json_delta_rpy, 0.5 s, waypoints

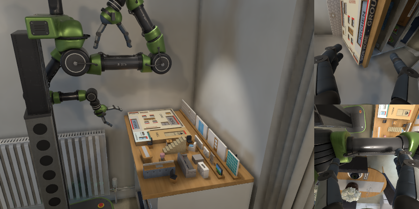R 242 -240 1492, 0 0 -100, 100 0 0, 126, tips 0 -75 146, 12 74 147, -12 74 147. L 316 210 934, 82 3 -57, -57 -3 -82, 113, tips 0 66 146, 12 -64 147, -12 -64 147. Base. Camera 33 -1294 1636, 34 86 -37, 93 -37 1

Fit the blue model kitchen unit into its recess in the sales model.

{"right": {"position": {"x": 0.8, "y": 0.8, "z": 0.4}}, "left": {"position": {"x": 37.2, "y": -75.2, "z": 15.4}, "rotation": {"roll": -10.2, "pitch": 19.9, "yaw": 33.6}, "grip": 0.60, "thumb": {"thumb_x": 0.0, "thumb_y": -20.4, "thumb_z": 0.0}, "index": {"index_x": 0.0, "index_y": 20.3, "index_z": -0.1}, "middle": {"middle_x": 0.0, "middle_y": 20.3, "middle_z": -0.1}}}
